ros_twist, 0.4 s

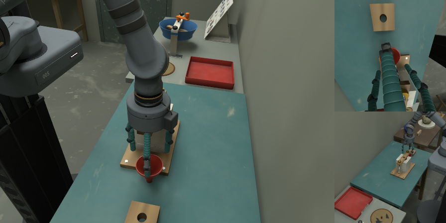R 469 -65 119, 0 0 -100, -71 -71 -1, 98. Base. Camera 612 -463 628, -19 75 -63, 96 28 5

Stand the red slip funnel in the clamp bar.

twist: {linear: {x: 0.000, y: 0.003, z: -0.093}, angular: {x: 0.00, y: 0.01, z: 0.00}}
gripper: {position: 0.067}
cmd_vel: {linear: {x: 0.000, y: 0.000}, angular: {z: 0.000}}
